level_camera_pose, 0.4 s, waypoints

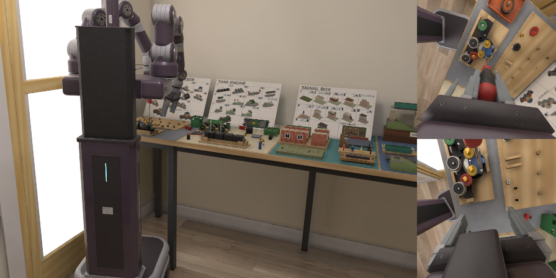R -211 394 2014, -28 95 12, 37 0 93, 94. L -319 304 2065, 0 100 0, 3 0 100, 30. Base. Camera 507, 1 26 97, 100 -3 0
R447599754472595512537500593094 L420576766500600500503500600030 B500500500

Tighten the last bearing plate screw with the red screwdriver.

L420576766499600500421499561021
